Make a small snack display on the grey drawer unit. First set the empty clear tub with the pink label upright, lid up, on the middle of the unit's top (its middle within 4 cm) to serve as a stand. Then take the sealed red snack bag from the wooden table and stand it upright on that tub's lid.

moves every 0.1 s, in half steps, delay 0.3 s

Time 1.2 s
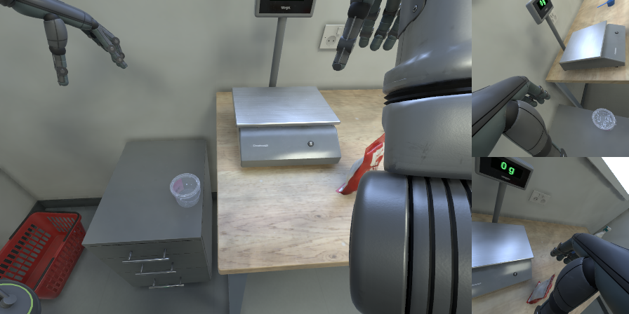C545 R550526343500600500565500576114t518487647i525624648m505625649r485625645l467623622e535533262 L416551375500600500435500424114t518513647i525376648m505376649r485375645l467377622e340538309

hold
hold
hold
hold
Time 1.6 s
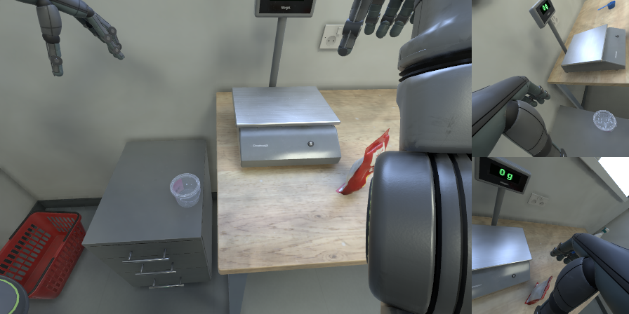C545 R551522343500600500565500576114t518487647i525624648m505625649r485625645l467623622e537529263 L417547375500600500435500424114t518513647i525376648m505376649r485375645l467377622e339534312

hold
Li500499500
L498498496t500505498i500493497m500497498r500499500
Lt497515493i500483491m500489494r500493496l500497498
Lt501524485i500476484m500483488r500483489l500492495
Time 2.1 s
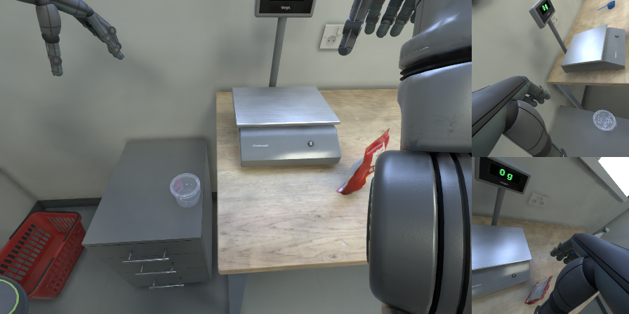C545 R551522343500600500565500576114t518487647i525624648m505625649r485625645l467623622e537528263 L416547375500600500435500424114t518513647i525376648m505376649r485375645l467377622e339534312

Lt502524483i500475479m500476482r500476482l498482486
Lt500515486m500484487l497480482
Lt499507492m500491492r500492492l497482482
Lm500495495r500494494
